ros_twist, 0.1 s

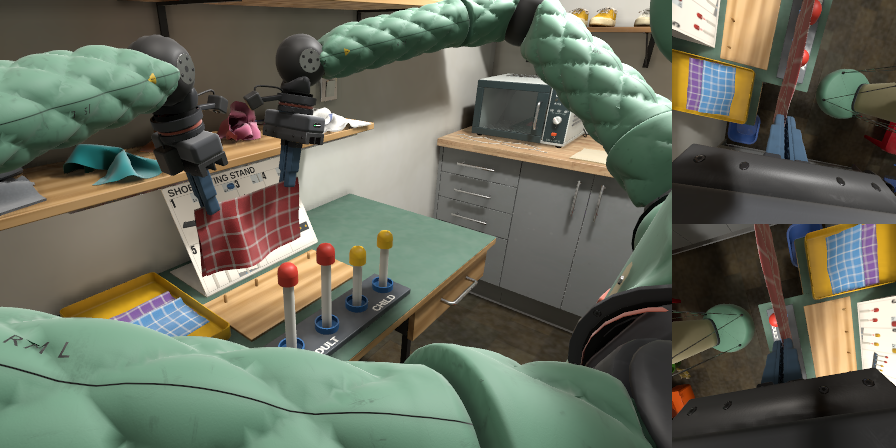R 686 -17 388, 0 22 -97, 100 1 0, 3. L 684 152 390, 0 -22 -97, -100 -2 0, 3. Base. Camera 118 492 645, 60 -68 -42, -75 -66 0

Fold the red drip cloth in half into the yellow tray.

right_twist: {linear: {x: 0.000, y: 0.000, z: 0.000}, angular: {x: 0.00, y: 0.00, z: 0.00}}
right_gripper: {position: 0.005}
left_twist: {linear: {x: 0.000, y: 0.000, z: 0.000}, angular: {x: 0.00, y: 0.00, z: 0.00}}
left_gripper: {position: 0.006}
cmd_vel: {linear: {x: 0.005, y: 0.141}, angular: {z: 0.00}}
